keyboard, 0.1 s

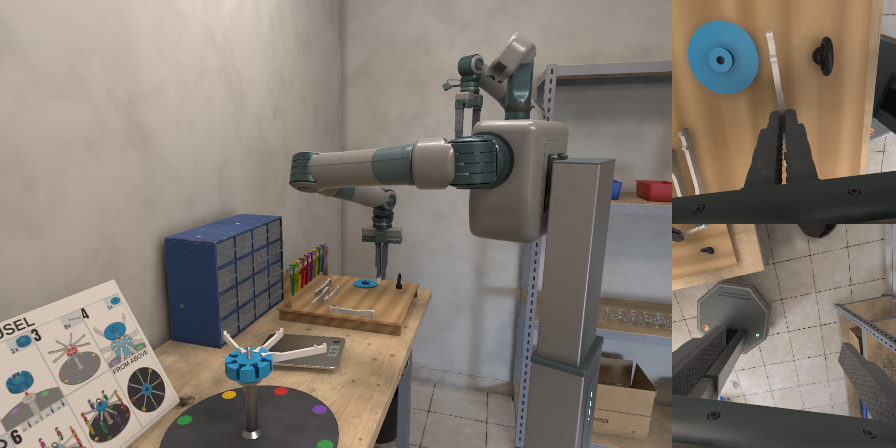R 469 24 1648, 0 100 -1, 63 0 78, 128. L 152 465 1462, 0 100 0, 97 1 -24, 5. Base. Camera 571, 0 19 98, 100 0 0

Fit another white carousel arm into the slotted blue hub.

L> a13 r3 s20 q3 x5
